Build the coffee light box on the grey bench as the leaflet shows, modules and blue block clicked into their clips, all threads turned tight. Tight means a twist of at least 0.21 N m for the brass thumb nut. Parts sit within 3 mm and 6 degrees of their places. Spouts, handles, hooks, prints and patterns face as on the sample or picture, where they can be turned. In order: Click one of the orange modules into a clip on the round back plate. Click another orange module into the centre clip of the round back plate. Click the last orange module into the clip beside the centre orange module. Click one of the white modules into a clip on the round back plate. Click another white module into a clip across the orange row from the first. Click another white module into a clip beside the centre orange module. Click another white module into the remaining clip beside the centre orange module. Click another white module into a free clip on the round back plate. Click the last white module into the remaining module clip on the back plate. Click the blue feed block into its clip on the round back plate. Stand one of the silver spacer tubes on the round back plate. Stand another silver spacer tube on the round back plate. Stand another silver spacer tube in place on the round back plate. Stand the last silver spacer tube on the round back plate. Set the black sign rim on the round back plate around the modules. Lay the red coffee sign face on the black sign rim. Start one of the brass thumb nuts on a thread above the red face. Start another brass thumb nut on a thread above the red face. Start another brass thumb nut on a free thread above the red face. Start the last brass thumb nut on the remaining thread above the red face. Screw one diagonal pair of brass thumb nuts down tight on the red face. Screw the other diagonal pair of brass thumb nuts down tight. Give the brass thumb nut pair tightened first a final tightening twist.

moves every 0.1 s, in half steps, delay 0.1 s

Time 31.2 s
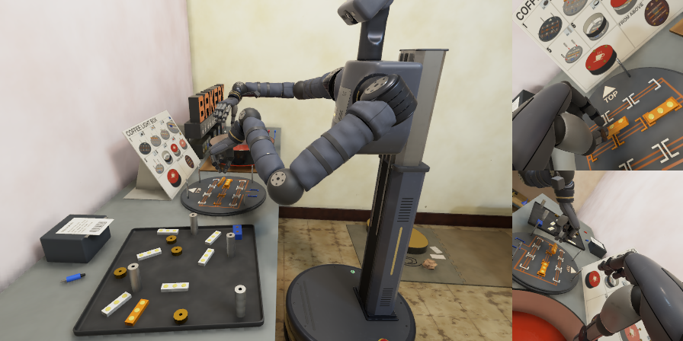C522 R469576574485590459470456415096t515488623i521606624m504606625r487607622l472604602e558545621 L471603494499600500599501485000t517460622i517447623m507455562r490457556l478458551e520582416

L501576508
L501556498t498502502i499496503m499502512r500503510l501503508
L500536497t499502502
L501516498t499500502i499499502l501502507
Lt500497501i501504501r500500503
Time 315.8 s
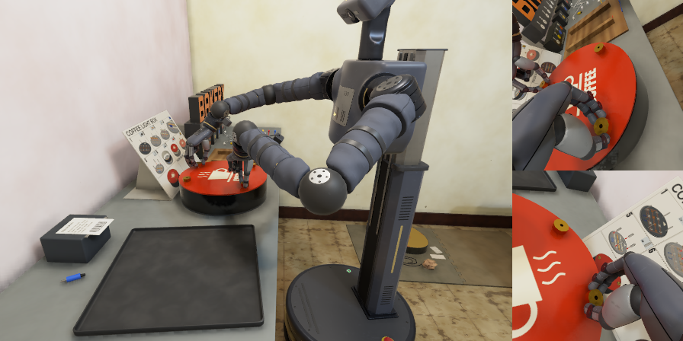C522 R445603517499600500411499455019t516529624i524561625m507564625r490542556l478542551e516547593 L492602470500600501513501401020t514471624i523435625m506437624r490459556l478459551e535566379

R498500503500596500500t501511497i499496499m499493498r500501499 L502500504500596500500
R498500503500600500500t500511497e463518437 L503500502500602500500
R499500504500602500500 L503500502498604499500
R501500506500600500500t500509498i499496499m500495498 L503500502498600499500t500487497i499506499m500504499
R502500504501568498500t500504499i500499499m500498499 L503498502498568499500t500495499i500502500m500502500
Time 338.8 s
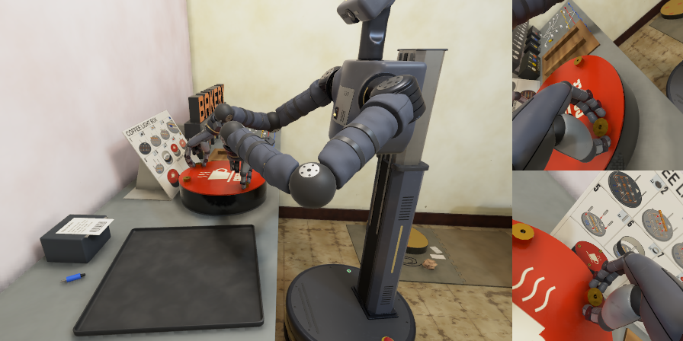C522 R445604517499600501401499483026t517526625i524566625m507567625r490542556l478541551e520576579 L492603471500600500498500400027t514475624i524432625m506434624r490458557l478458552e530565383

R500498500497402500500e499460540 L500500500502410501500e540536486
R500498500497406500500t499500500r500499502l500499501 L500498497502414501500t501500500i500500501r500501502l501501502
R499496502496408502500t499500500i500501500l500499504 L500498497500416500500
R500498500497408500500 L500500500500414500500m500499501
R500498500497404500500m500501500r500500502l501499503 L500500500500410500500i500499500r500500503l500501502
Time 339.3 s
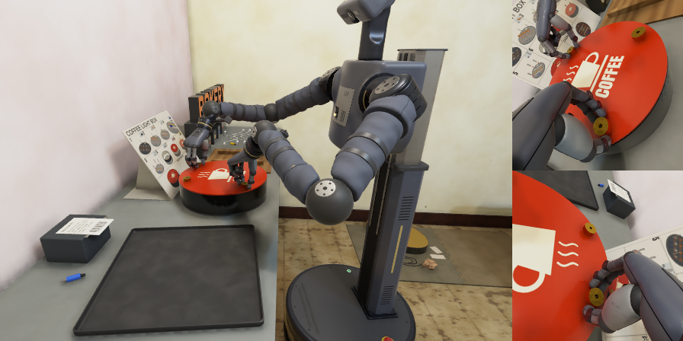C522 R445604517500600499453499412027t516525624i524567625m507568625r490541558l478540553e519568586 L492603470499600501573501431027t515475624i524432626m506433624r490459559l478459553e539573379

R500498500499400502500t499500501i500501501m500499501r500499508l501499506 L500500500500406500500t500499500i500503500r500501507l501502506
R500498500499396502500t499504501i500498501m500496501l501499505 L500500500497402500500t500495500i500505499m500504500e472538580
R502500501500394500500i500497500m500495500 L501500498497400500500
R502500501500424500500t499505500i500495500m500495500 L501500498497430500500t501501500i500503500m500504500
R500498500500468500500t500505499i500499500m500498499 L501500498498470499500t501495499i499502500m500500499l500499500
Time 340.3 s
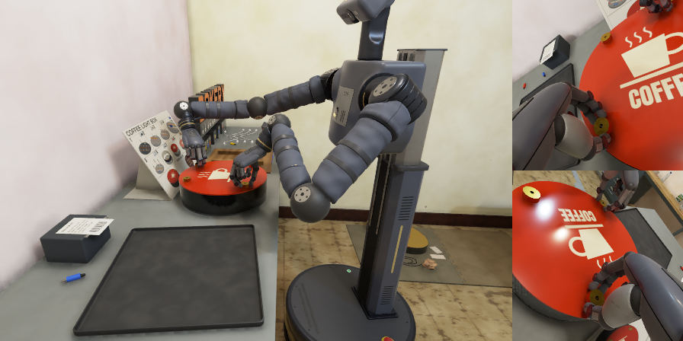C522 R446604518501600499547498412019t517529624i523562624m506564625r490540563l479539557e503557563 L492603470499600500599501517021t514472624i524435625m506437624r490460563l479461556e534586402

R498498499502602501500r500500497 L500500500500594500500t501488497i499508498m500503499r500500497l500500498
R497498500499608502500t499517495r500500497l500500498 L500502500500598500500t501486497m500504499r500500497l500500498
R497500500497606500500r500501497l500500498 L499500502500598500500t502485496i499510497m500505498r500499497l500499498
R497500500499602502500e548540536 L502500501501596498500t502484495l500499498
R496500499500602500500l500501498e542564498 L502502501503594500500i498510497m500505498l500499498
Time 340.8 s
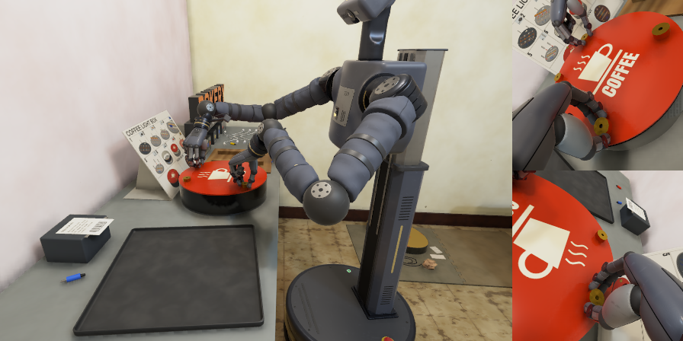C522 R446604517499600499456499410018t517530624i523562624m506564625r491540558l479540553e517567583 L492603470499600500576501435019t515471624i524436625m506437624r491459558l479460553e538575382

R496500502500604500500r499501498e530560478 L502500501503594500500r499499498
R496500505500604500500 L502500501501594498500l500499499
R496500505500606500500 L500500503501596498500
R496500505501608498500r500502499l500501499 L503500502500598500500t502485496m500506498r500498499l500499499
R498500506501608498500e473516428 L503500502500600500500
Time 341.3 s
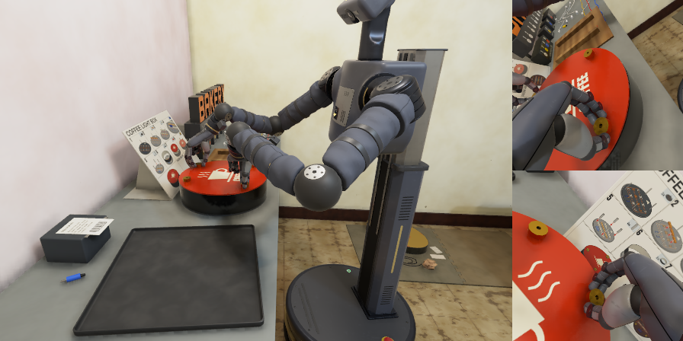C522 R445604517499600499401499487018t517530624i523562624m506564625r490542556l478541552e523580578 L492603470500600501496501400019t514471624i524436625m506437624r490458556l478459551e533565380

R498500506502586501500t499509498i500497500m500495499r500501500 L503500502501580498500t501492498i499505499m500503499r500499500
R499500507502546501500t499500500i500499500m500500501r500499500l500499501 L503500502500542500500t501500500i500499500m500500499r500501500l500501501
R501498506503492500500t500499500i500502500m500502500 L503500502499492502500t500501500i500498500m500498500
R502500504503434500500t500498500i500503500m500503500r500499500e514484557 L502500501500440500500t500502500i500497500m500497500r500501500
R503500502501402498500t499498499i500504499m500504499 L501500498500410500500t500502500i500497500m500497501
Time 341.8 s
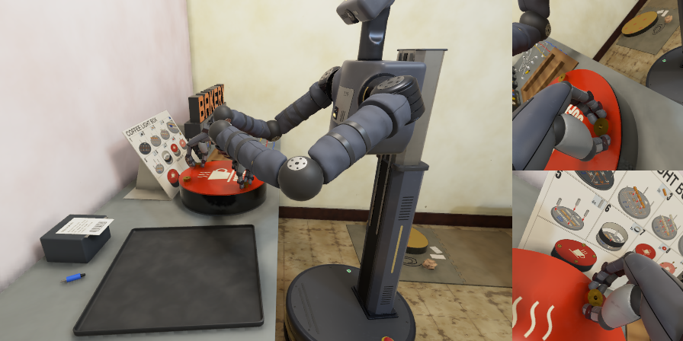C522 R445603517498600500403498525023t518527625i524563625m506565625r490542556l478541552e520583567 L492604471501600501462501407023t514473624i524434625m506436624r490458556l478459551e525564388

R502500501500394500500i500503500 L501500498500404500500m500498500
R501500498497394500500 L500498500502406501500t501500500e541518464
R501500498497396500500t500499500r500500501 L500498500502408501500t501500500i500499500m500499500r500501502l501500502e538540487
R501498498497398500500t499499500r500499502l501498502e486460524 L500500500500408500500m500498501r500501504l501501504
R500498500497400500500i500501500r500499506l501499505 L500500500500408500500l501501503
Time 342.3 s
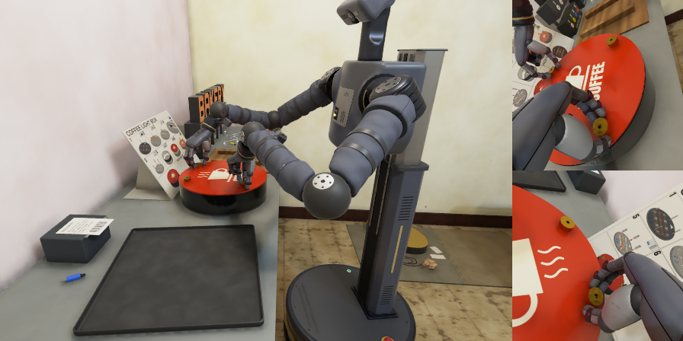C522 R445604517499600500425500434028t517525624i524567625m506569625r490541557l478541552e522576583 L492604470500600501548501412027t514475624i524432625m506433624r490459557l478459553e537569378

R499498502497400500500t498500500r500499504l501499505 L500500500499408502500r500501506l501501505
R500500500497396500500 L498500499499404502500
R500498500497394500500t499503501i500498501m500497501r500500505l500500503 L498500499500402500500t500496500i500505500m500504500r500500505l500500504e480542571
R500498500497392500500t500504500m500496500l500500503 L500500500500400500500t500495500l500500502
R500498500499398502500t500505500i500497500m500495500 L501500498497406500500i500505500m500505500
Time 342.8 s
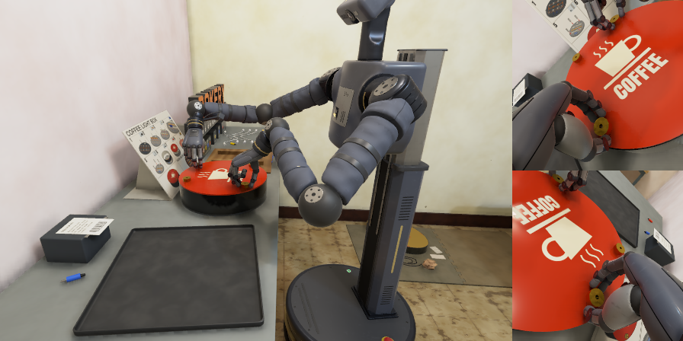C522 R445604518500600499514499401026t515526625i524567625m506567625r490540564l478539558e511566575 L492603470499600501599502484025t514474624i524434626m506434625r490460565l479461559e537580389

R500498500500438500500t500503500i500499500m500499500 L503500500497442500500t502497499i500501499m500500499
R500498500500478500500t500509498i500497499m500497499r500500499l501500499 L502500501498480499500t503490498i499503499m500502499r500500498l500500498
Rt500515495i499494498m500495497r500500497l501500497 Lt502488497i499505498m500503498r500500497l501500497
Rt500517495i499493498m499492497 Lt501494498i499503499m500502499r500500497
R500500497502508501500t500515495i499495499r500500497l501500497 L498500499498508499500t501492498i499505499m500503499r500500497l501499497
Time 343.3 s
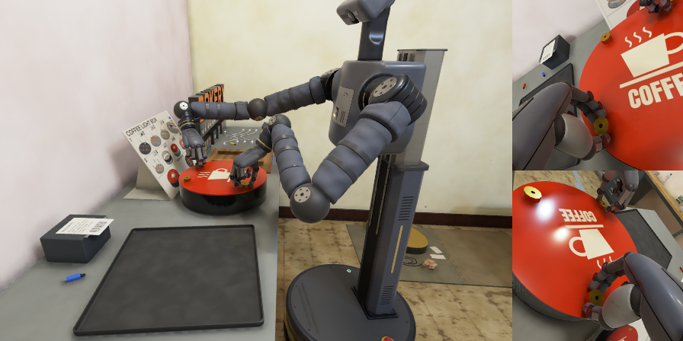C522 R446604518501600498551498414019t517529624i523563624m506565625r490540564l479539558e503559562 L492603470498600500598502520021t514471624i524435625m506436624r490460563l479461557e534586401

R500500497502546501500t499515495m500492497r500500497 L498500499500540500500t501490498r500500497e505478455
R500500497502588501500r500500497l500500498 L500500500500576500500r500500497l500500498
R498500499500606500500m500493497r500500497l500500498 L500500500500594500500t501487496i499505498m500503499r500500497l500500498
R497500500498608499500t499510497i500499499m500495498r500500497l500500498 L500500500500598500500t501487496i499506498m500504499l500500498
R497500498500604500500l500501498 L500500500502596501500t501485496i499507498m500505498r500499498l500499498
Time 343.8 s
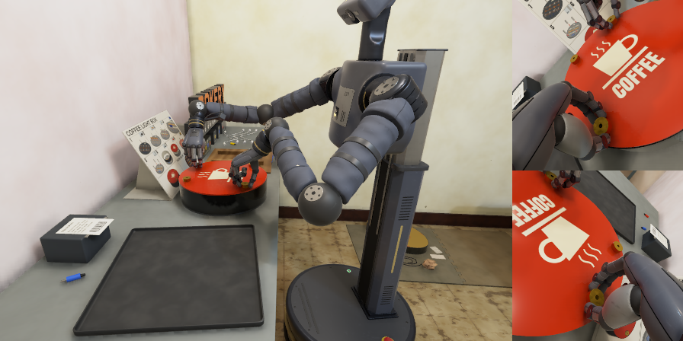C522 R446604518500600499488499401019t516530624i523562625m506565625r490540560l479539554e512567576 L492604470499600500593501463020t514471624i524435625m506436624r490460559l479460554e536579388

R497500498499602502500t500512497i499497499m500493498r500501498l500501498e549552519 L499500502503592500500t501486496i499508498r500499498l500499498
R497500500499602502500t500514496i499496499m499492497e541558494 L500500503501592498500
R496500502500604500500t501516496i499495499l500501499 L500500503501592498500r499499499l500499499
R496500502500606500500m499491497r499501499l500501499 L502500501503592500500
R498500503500606500500 L502500501503594500500
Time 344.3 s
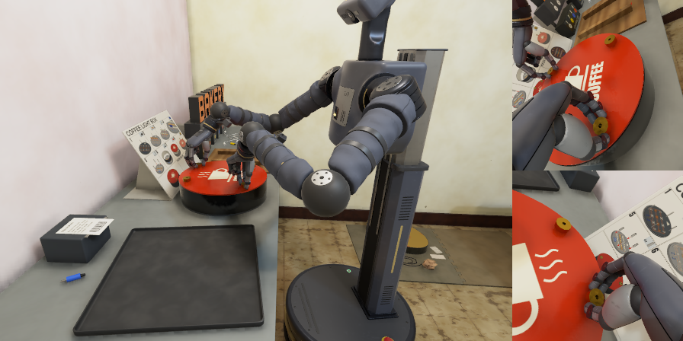C522 R445604517499600499411499455019t517530624i523562624m506564625r491541557l479541552e524579581 L492604470500600501530501405020t514470624i524436625m506436624r490459557l478459551e536567378

R496500505501608498500t500516495r499501499l500501499 L503500502500596500500r500498499
R496500505501606498500t500513496m500493497e473514425 L503500502500596500500t501488496i499506498r500499499
R499500504502574501500t499506499i500498500m500497499 L503498502501568498500t501495499i499503499m500502499
R499500504502532501500t499500500i500501500m500501500l500499501 L503498502500530500500t501500500i500499500m500499500r500501501
R501500506503474500500t500499500i500503500m500502500r500500501 L503500502499476502500t501501500i500498500m500498500
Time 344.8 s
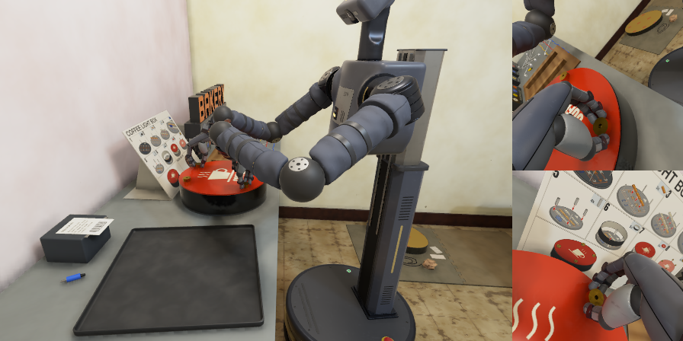C522 R445604517498600500407498536020t517529625i523562625m506564625r490542556l478542551e520584565 L492604471501600502457502410021t513472624i524436625m506436624r490458556l478458551e526564387

R500500503501422498500t500498500i500504500m500504500 L502500501500430500500t500502500i500497500m500497500
R502500501500396500500 L501500498500408500500
R502500501500388500500t499499499 L500498500500402500500m500499500
R503500500500390500500t499499499r500499501 L500500500500404500500
R500500500497392500500l501500501e490456541 L500500500500406500500
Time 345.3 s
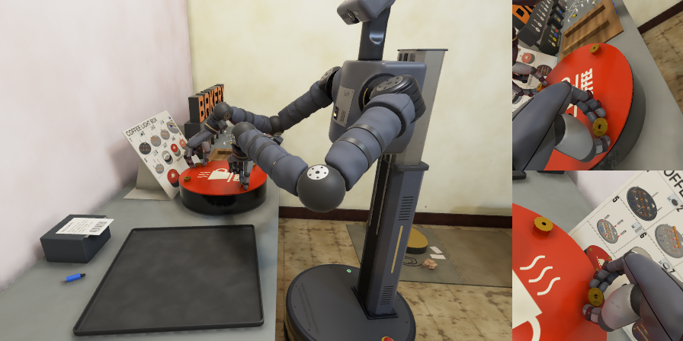C522 R445604518499600501408500460027t517526624i524567625m506568625r490542557l478541552e523580578 L492604471500600501526501403027t513474624i524432625m506433624r490458557l478458551e534565378

R500498500497396500500t499499500i500501500r500498503l501498502 L500500500502408501500t501501500m500499500r500500502l500501501
R500498503497398500500l501498503 L498500499502410501500i500499500r500503503l500501503
R500500500497396500500r500500502 L498498499500408500500t501501500m500499501r500501506l500501503
R500498500497394500500t499500500i500501500r500500502 L498500499498404499500m500499501r500500504l501502504
R500498500497392500500t499504500i500497500m500496500r500501506l500500505 L498500499498402499500t501495500i500504500m500503500r500499506l501502506
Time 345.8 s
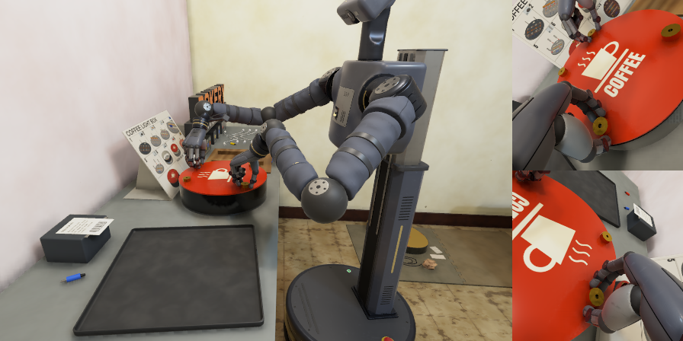C522 R445604518500600499483499401028t516525624i524567625m506568625r490540561l478539555e516570579 L492603470499600501591502458028t514475624i524432625m506432625r490460562l478460554e537573382

R500500500500392500500r500500505 L500500500497402500500t501496500m500505500r500500504
R501498498500416500500t499504500m500496500 L501500498497424500500t501496500i500504500l500500503
R500498500500460500500t499499500m500499500 L500500500497464500500t501499500i500499500m500499500
Rt499506499i500499500m500498499l501501499 Lt501493498i499502499m500501499r500500499l500499499
R500500500t500513497i499496499m500495498r500500497l501500497 Lt502486497i499505499m500504498r500500497l501500497
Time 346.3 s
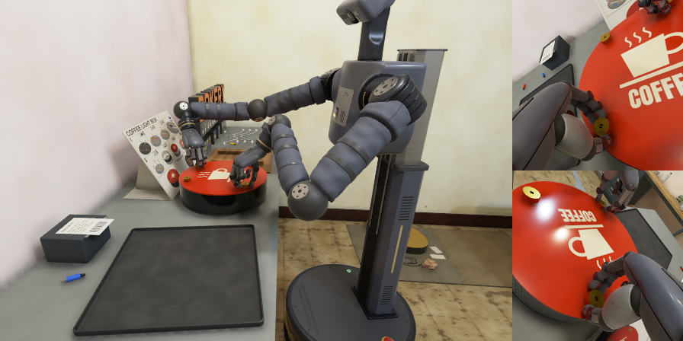C522 R446604518501600498550498414024t516526624i524565625m506564625r490540566l478539560e503559561 L492603470498600500598502519024t514473624i524435625m506435625r490460566l479461560e532583400

Rt500512497m500496498l501501497 L500502500500500500500t502483495i499507498m500507497l501500497
Rt500509498i500499500r500500497 Lt502485496m500505498r500500497l501500497
Rt500510497i500499499m500495498r500500497l501501498 Lt502484495m500505498r500500497l501500497
R500500497500522500500t500517495i500495498m500492497l500500498 L498500499500516500500t503477492i499510497m500509497r500500497
R498500499500558500500t501524491i499491497m500489495r500500497l500500498 L498500499500546500500t503474491i498511497m500510496r500500497l500500498
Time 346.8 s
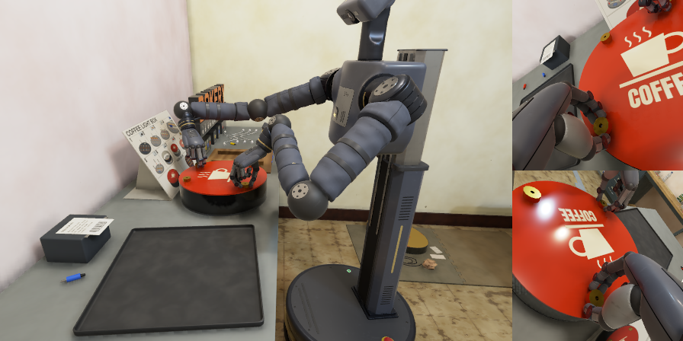C522 R446604518501600499548498412020t516528624i523562624m506564625r490540562l479540556e503559561 L492604470498600500598502518020t514471624i524436625m506436624r490460561l479461555e532583400

R498500499500584500500t501526490m499488495r500500497l500500498 L498500499500566500500t503473490i498512496m500511496r500500497l500500498
R498500499500592500500t501523492l500501498e556540578 L499500502500570500500l500499498
R497500498499592502500t501517495i499494499m499490497r500501498l500501498 L499500502500572500500r500499498
R496500499499592502500t501519494i499493498m500489496r500501498l500501498 L499500502501574498500i498512496l500499499e513458442
R497500500500592500500t501522493i499492498m500489496 L499500502501572498500t502481494i499508498m499508497r500499498l500499499
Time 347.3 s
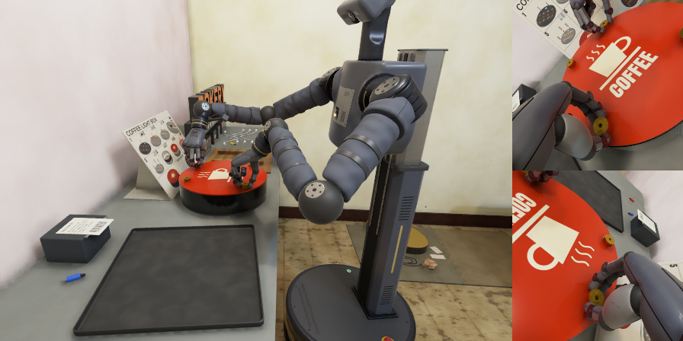C522 R446604517499600499471499404018t517530624i524562624m506564625r490540558l478541553e515569579 L492604470498600500590501457019t514470624i524436625m506436624r490460558l479460552e536576385

R496500502500592500500t501525491i498491497m500487495r500501499l500501499 L499500502502570501500t502482494r499499499
R496500502500592500500t501526490i498490496m499487494 L500500503502570501500l500499499
R496502502500594500500r500501499 L500500503501572498500t502481494r499499499
R496502502500590500500r499501499 L500500503501574498500
R496500505500584500500 L500500503500576500500
